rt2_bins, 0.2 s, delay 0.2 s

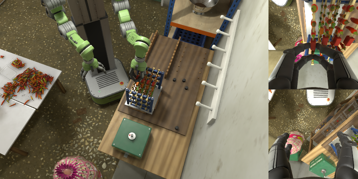R 441 -127 255, 0 0 -100, 0 100 0, 126, tips 18 -74 147, 18 74 147, -18 74 147, -18 -74 147. L 582 113 260, 23 -22 -95, 70 72 0, 8, tips 18 11 146, 18 -13 146, -18 -6 144, -18 5 144. Base. Camera 1180 -143 1373, -42 17 -89, 38 92 -1

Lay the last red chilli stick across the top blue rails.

0 128 128 128 128 128 128 0 128 128 128 128 128 128 128 128 128 128 128 128 128 128 126 128 128 128 255 128 128 128 128 128 128 128 128 128 128 128 128 128 128 128
